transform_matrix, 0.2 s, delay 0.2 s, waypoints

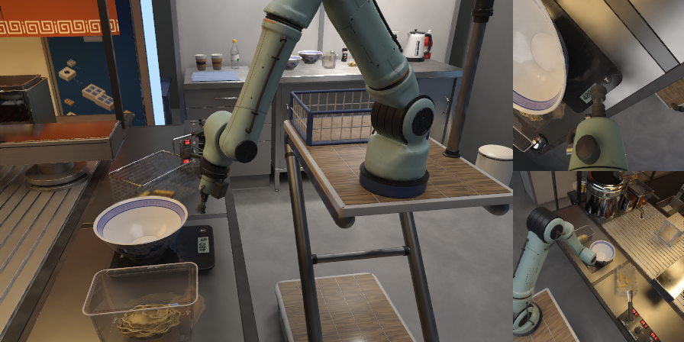R 336 -567 74, 5 -34 -94, -82 53 -23, 40. Camera 1146 -545 547, -90 12 -42, 14 99 -1
matrix: -0.573 -0.818 0.050 0.336 -0.781 0.526 -0.336 -0.567 0.248 -0.232 -0.940 0.074; gripper: 0.040

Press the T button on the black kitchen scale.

matrix: -0.582 -0.812 0.051 0.333 -0.776 0.535 -0.333 -0.576 0.243 -0.234 -0.942 0.027
